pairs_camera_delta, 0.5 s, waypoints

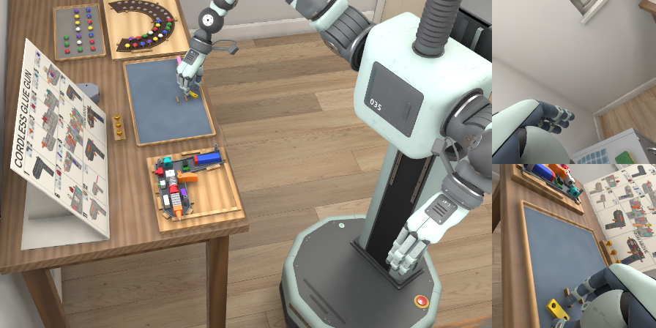R -152 -209 1653, -3 68 74, -63 56 -54, 10, tips 13 23 105, 13 56 106, 5 36 62, -8 34 55. L 278 137 971, -4 68 73, 80 -42 43, 81, tips 13 10 103, 18 -89 104, 3 -89 105, -11 -90 102. Base. Camera 1096, 4 -68 -73

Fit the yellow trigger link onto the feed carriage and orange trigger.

R: position x=+0 y=+7 z=+7 rotation rx=+0.0 ry=-0.1 rz=+0.0 grip=-2 thumb thumb_x=+0 thumb_y=+2 thumb_z=+0 index index_x=-1 index_y=-2 index_z=+0 middle middle_x=+0 middle_y=+0 middle_z=+0 ring ring_x=+0 ring_y=+0 ring_z=-1 | L: position x=+1 y=+0 z=+0 | base forward=+0 left=+0 turn_left=+0.0
